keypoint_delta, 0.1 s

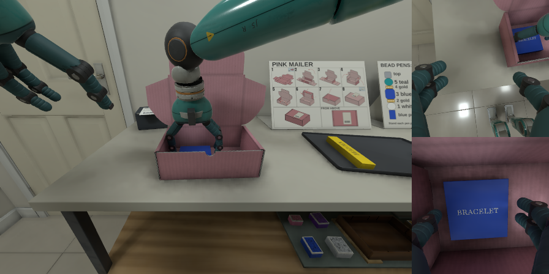R -27 195 346, 4 98 20, 100 -5 5, 102, tips 0 -62 146, 12 57 147, -12 56 147. L -210 43 234, 10 84 53, 98 0 -18, 90, tips 0 54 146, 12 -53 146, -12 -53 147. Base. Head 0 25. Camera 1053, 0 42 91, 100 0 0

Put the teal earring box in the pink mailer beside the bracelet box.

R500461499504500500496500500t500503500i500501500m500501500 L500500500504501499495501501t500500500i500500500m500500500 B500500500
